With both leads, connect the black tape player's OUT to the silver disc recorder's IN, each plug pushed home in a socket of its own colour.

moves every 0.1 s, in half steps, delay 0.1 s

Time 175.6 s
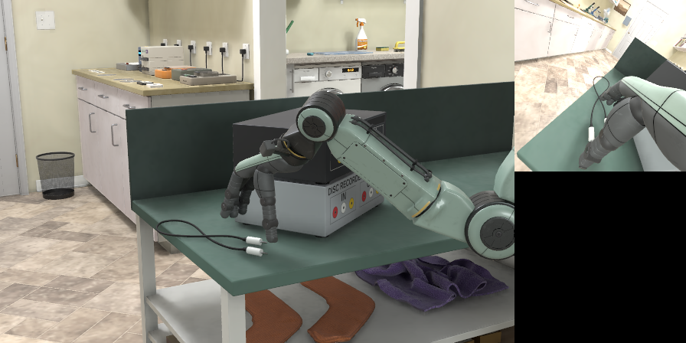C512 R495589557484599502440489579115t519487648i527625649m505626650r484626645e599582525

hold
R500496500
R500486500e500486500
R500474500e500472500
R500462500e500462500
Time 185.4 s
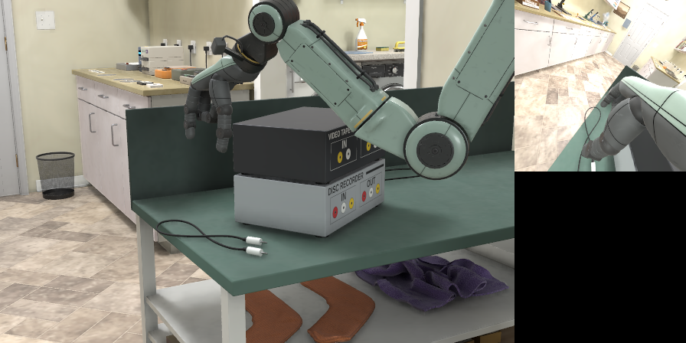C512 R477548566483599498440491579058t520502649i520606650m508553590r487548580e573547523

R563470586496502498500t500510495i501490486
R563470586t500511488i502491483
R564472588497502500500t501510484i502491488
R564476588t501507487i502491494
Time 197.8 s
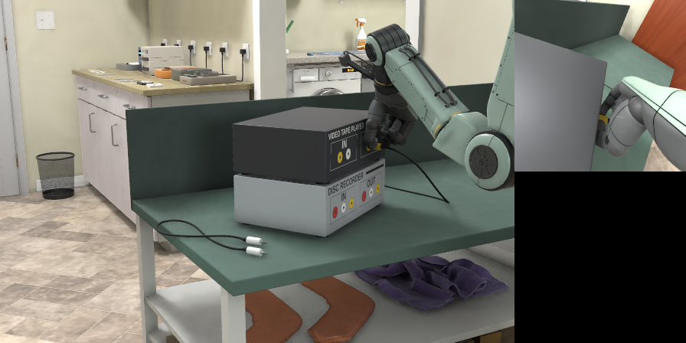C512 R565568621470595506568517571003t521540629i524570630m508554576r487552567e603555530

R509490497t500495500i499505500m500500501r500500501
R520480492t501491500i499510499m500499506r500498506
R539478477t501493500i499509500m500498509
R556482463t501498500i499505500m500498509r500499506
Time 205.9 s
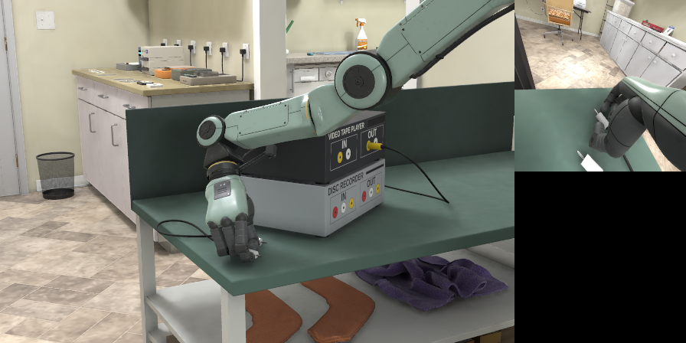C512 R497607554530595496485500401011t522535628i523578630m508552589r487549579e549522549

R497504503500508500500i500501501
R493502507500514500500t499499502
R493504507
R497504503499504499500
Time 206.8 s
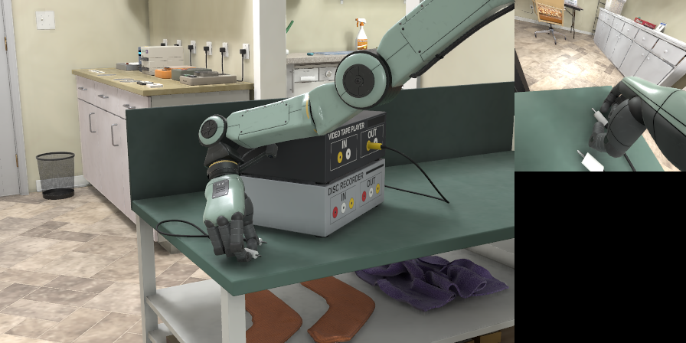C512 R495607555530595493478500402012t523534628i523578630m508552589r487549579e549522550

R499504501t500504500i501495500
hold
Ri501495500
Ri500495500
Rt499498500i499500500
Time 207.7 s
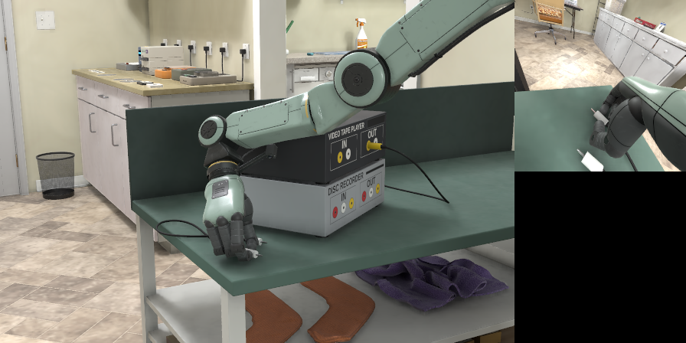C512 R495607555530595493478500402004t523538627i524571629m508552588r487549578e549522550

Rt501508498i501493498m500500496r500500497
Ri501493498m500500496r500500497
Rt501508497i501492497m500500496r500501497
Rt501509497i501492497m500500496r500501497
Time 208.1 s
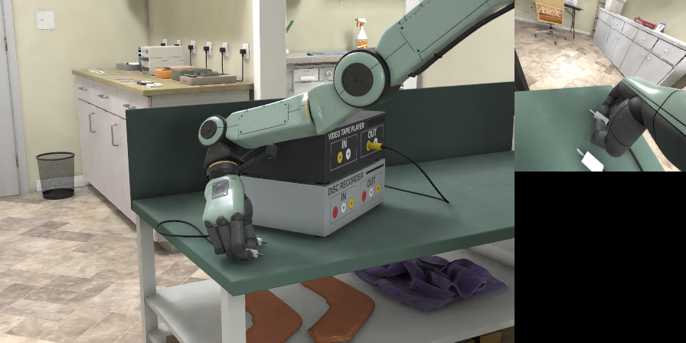C512 R495607555530595493478500402001t523540627i525569629m508552582r487549573e549522550

Rm500500496r500501497
R500500500t501509497i501491497r500501497
Rm500501498r500501497
R500502500
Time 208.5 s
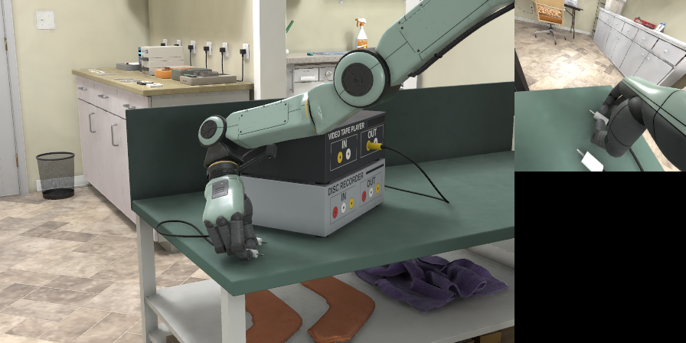C512 R495607555530595493478500402001t522541627i524569630m508552578r487550570e549522550

hold
Ri502492496m500501499r500501499
R500496500
R500488500
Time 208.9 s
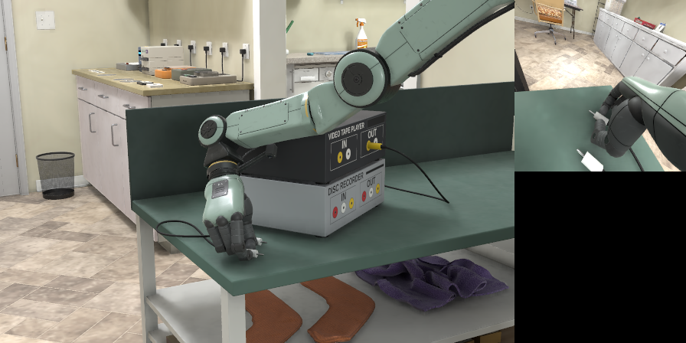C512 R495607555530595493478500402001t522541628i525569630m508554576r487551567e549521550

R500486500t502509497i501492496
Rt502505499i500495498m500500499
Rt502504499i500496498
hold
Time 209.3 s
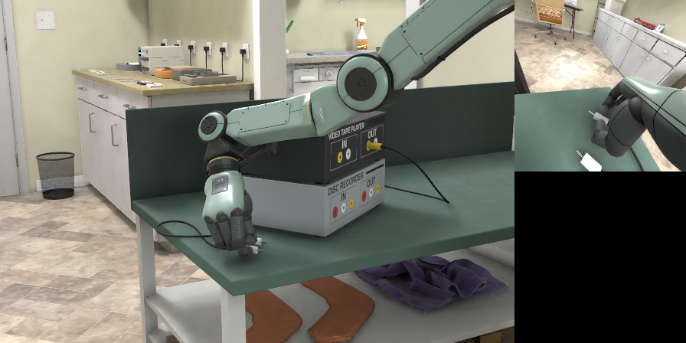C512 R495605555530595493478500402002t522541628i525569631m508554575r487552567e550523549

hold
R493474498501510501500
R486448497503520500500
R479426495501528499500i501495498
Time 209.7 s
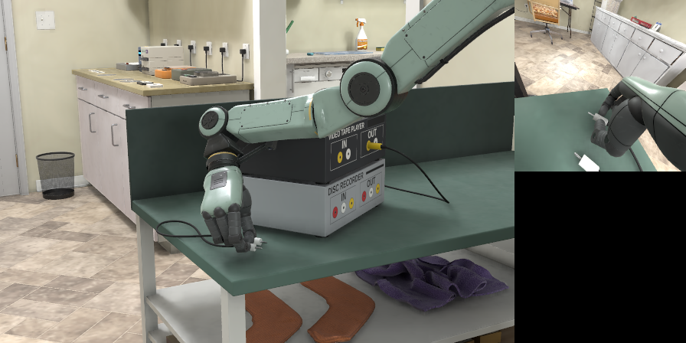C512 R494601555529595493473501404001t522541628i525568630m508554575r487552567e552525548

R468410495501534499500t502506498m500500501
R462402495501538499500t502507497i501494497
R461402493499538499500t502508497i501493496
R461404491499538499500t501509496i501492495
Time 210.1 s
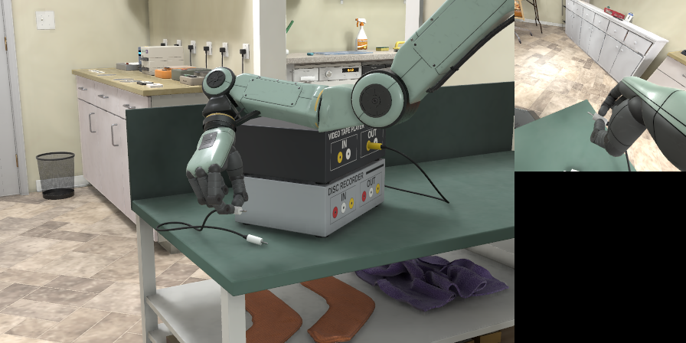C512 R487582554527595487449503414001t523541628i525568631m508554576r487552567e556530546

R462402492499538499500t502510495i502491495
R465404489497538497500
R465406489497538497500
R466410488497538497500
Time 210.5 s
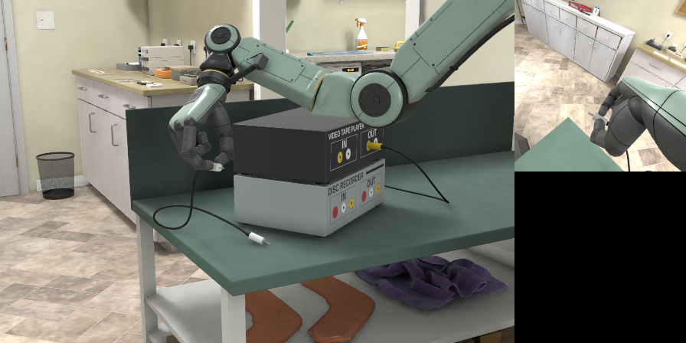C512 R478560551523595479427503432001t523541628i525568630m508554576r487552567e556530546

R469414488496538498500
R472416488496538498500
R475418488496538498500
R478422485494538500500
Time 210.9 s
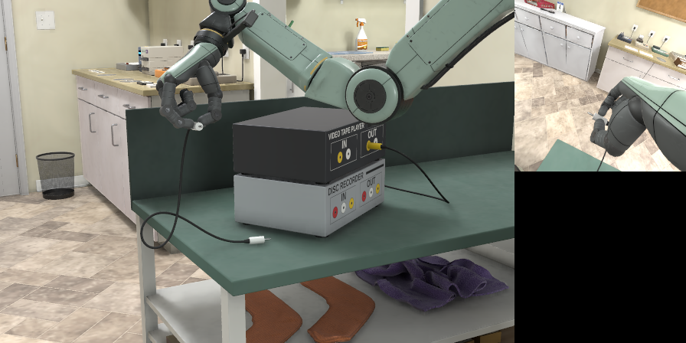C512 R471541548517594471410503456001t523541628i525568631m508554576r487552567e553528546

R479428484494538500500
R483434483494536500500
R489438483494536500500
R493444481493536501500
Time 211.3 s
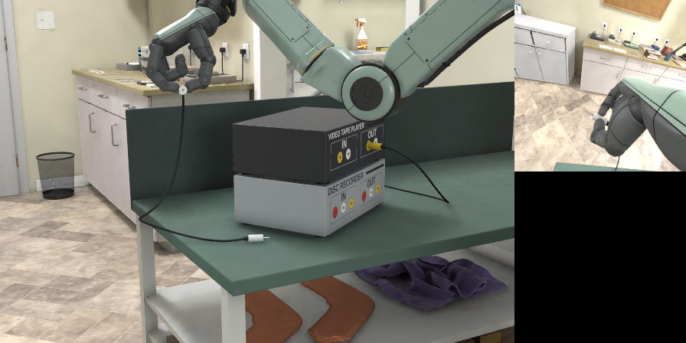C512 R467526545508593463401502483001t523541628i525568631m508554576r487552567e551527545

R498450480493536501500
R505460479493538501500
R509468478493538501500
R515478478493536501500
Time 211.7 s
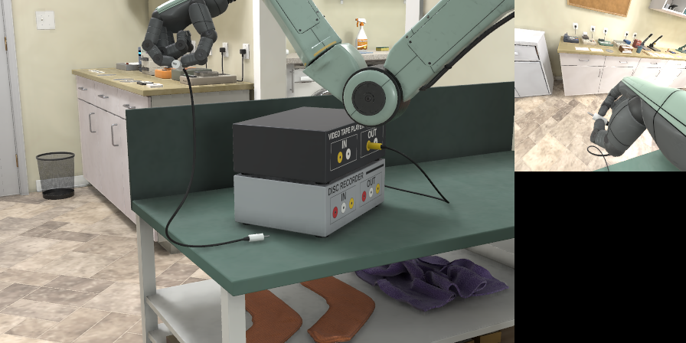C512 R466515540495591458401500512001t523541628i525568631m508554576r487552567e551528541

R522488477493536501500
R532500478494536500500
R540512478494536500500
R549524481494536500500
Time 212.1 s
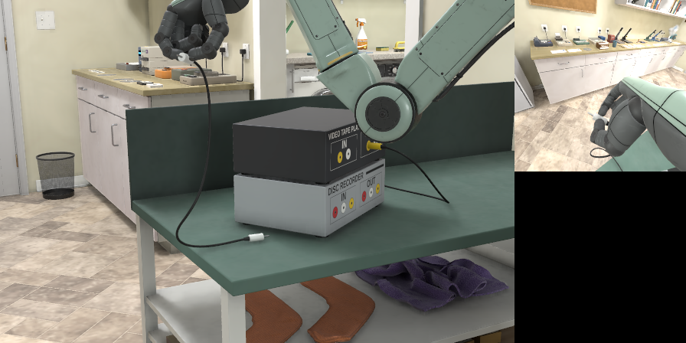C512 R471513535482588457408501539001t523541628i525568631m508554576r487552567e556534535

R556536483494536497500
R563548487494536494500
R570558492496536493500
R576564499496536490500
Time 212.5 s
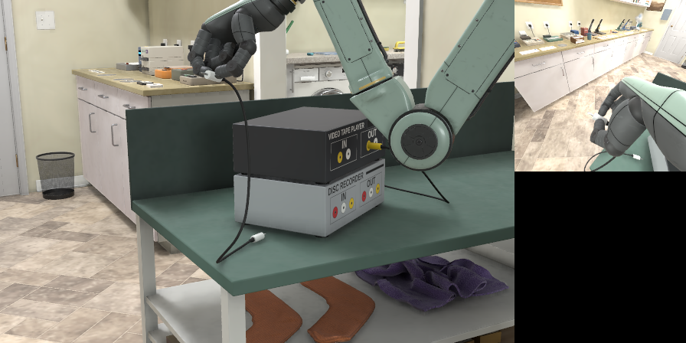C512 R484522532472587460423504563001t523541628i525568631m508554576r487552567e568544526

R579568505495534489500
R580570509493534487500
R582572516493534487500
R581572525492534486500
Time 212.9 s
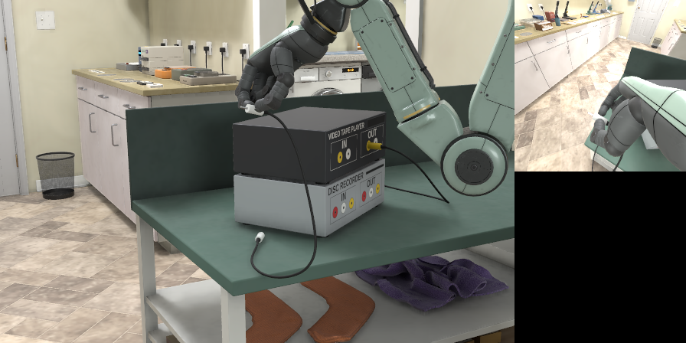C512 R501537534467587464443513581001t523541628i525568631m508554576r487552567e587553519

R581570530490534484500
R578566533490534484500
R578564539490534484500
R577562546489532486500
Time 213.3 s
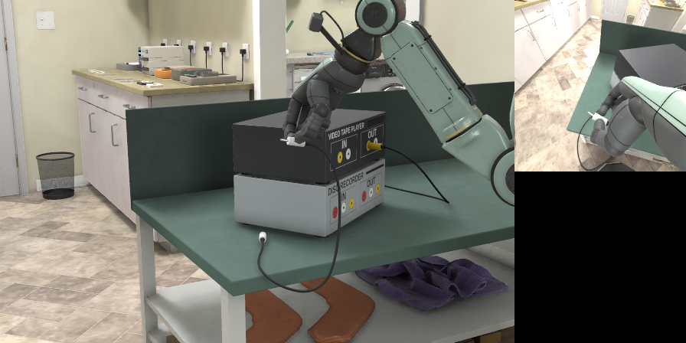C512 R519551540467588466468524592001t523541628i525568631m508554576r487552567e606557514

R574560549488532487500
R575558553486534488500
R574556557488534490500
R571556563488534490500
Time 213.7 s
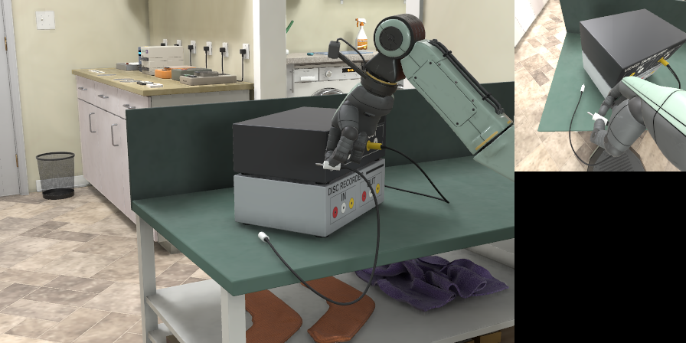C512 R536564552466587465495535593001t523541628i525568631m508554576r487552567e619557509

R568556565487534493500
R565554571489536494500
R562554574490536496500
R559556576490536498500
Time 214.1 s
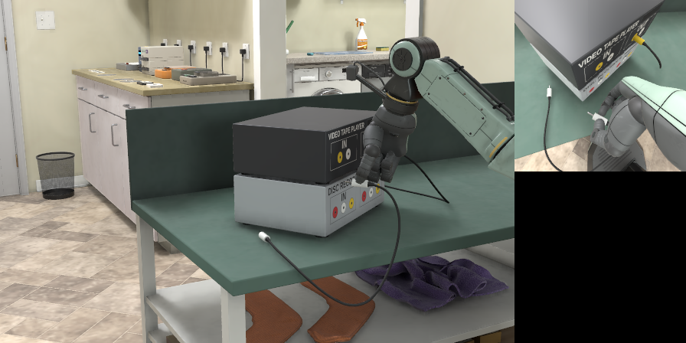C512 R550576566460585466520544587001t523541628i525568631m508554576r487552567e623557504

R553558576492536500500
R539556570494534500500
R523552559497530500500
R509532536500520500500
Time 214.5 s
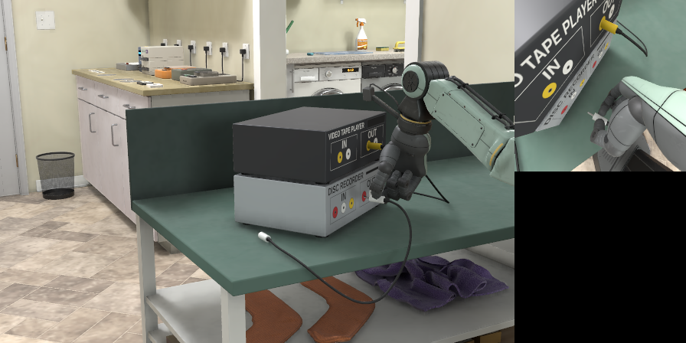C512 R560588582451582471541551576001t523541628i525568631m508554576r487552567e620557503

R502512514
Rt502509496i501492496
Rt502506497i501495497m500500499
Rt501504498i500496498
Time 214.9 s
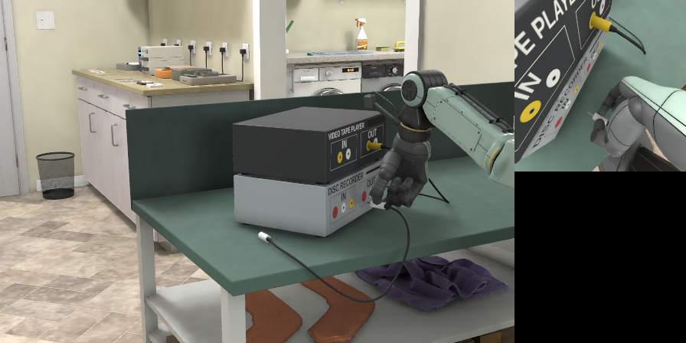C512 R561591585450583474546551573001t523541628i525568631m508554576r487552567e619557504

hold
hold
R486506508500496500500
R464518523501490501500
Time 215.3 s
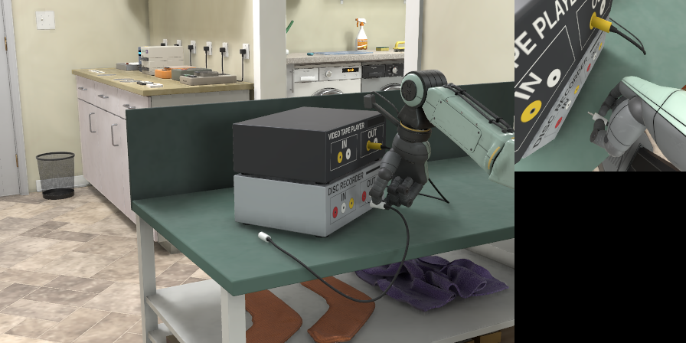C512 R561591585450583474545550573001t524541628i524568630m508554575r487552567e620557504

R457520527501488501500
R464516523500490500500t501505498
R474510516500494500500t501506498i501495498m500500501
R483502511t501505498i500496498
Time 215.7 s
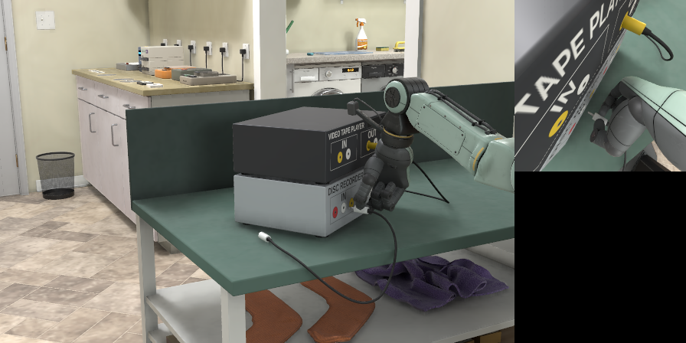C512 R552595590452582471539550577001t524541628i524568631m508554575r487552567e616557510

R489498505
R490498507
R491500505
Ri501496498
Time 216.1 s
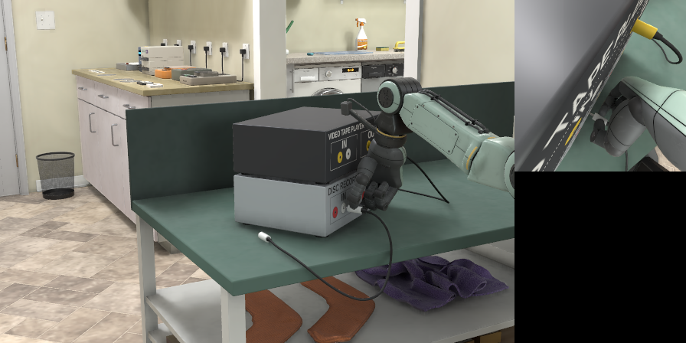C512 R550595592452583471539550577001t524541628i524568631m508554576r487552567e614557513

R499500501
Ri501495498
Ri500496498
R496498501t501507497i501493497r500500501
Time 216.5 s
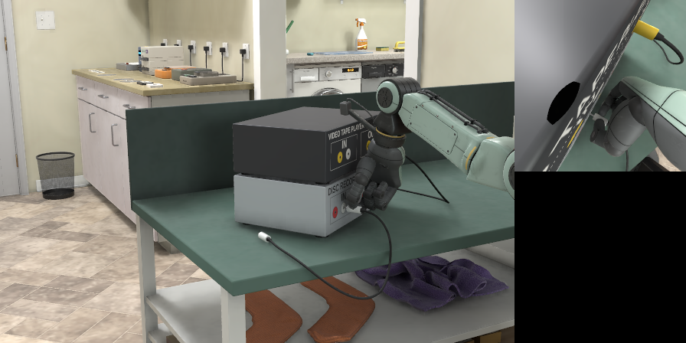C512 R550595592452582471539550577001t524541628i525568631m508554576r487552567e614557514

R491496503t502510495i502491495
R490498504t502513494i502488493
R491500505t502515493i503486492
R493502504t502517491i503484490
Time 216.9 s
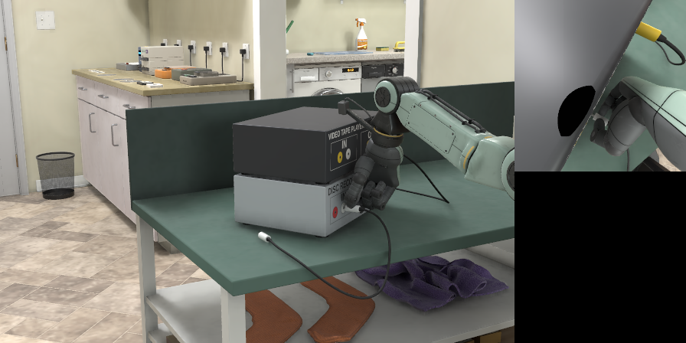C512 R549595593452582471539550577000t524542628i524569631m508554576r487552568e613557514

R491502505t503519490i504482489
R489500505t503520488i503479486
R489498505t504521488i503478485
R489496505i504479485r500500499
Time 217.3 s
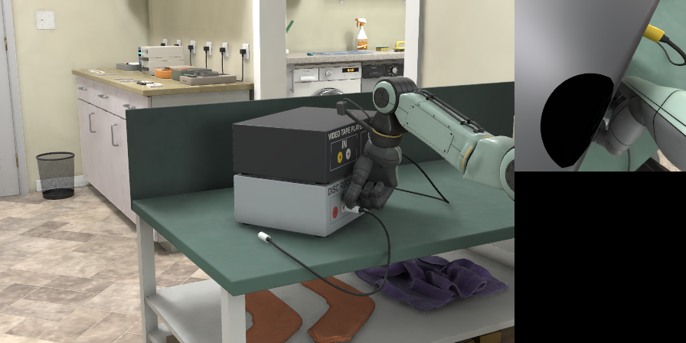C512 R548595593452582471539550577000t522543628i524569631m508554576r487552568e613557515

R487496507
R486498508
R486498508
R486498508
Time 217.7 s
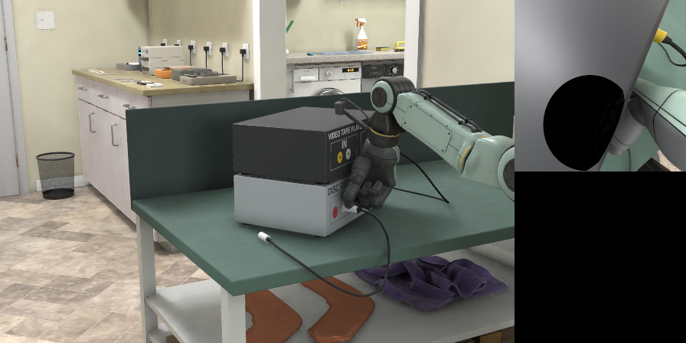C512 R547595593452582471540551577000t522543628i525569631m508554576r487552567e612557516

R487500507
R487500507
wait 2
R493500504t504515492i503484491
R497500500t501505498i501495498
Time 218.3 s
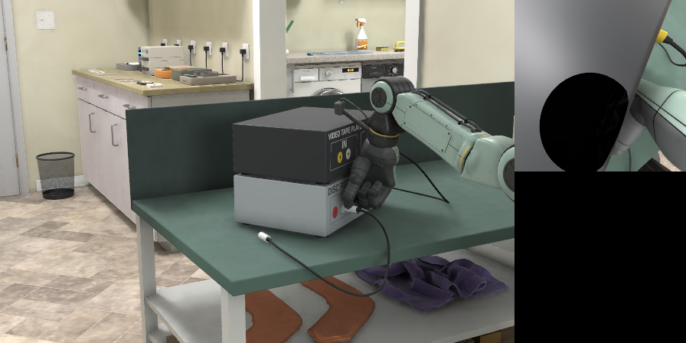C512 R547595594452582471540550577000t522543628i525569631m508554576r487552567e612557516

Rt500499500i500501500
R497500500
Rt500499500i500501500
R501498499t500498500i500501500
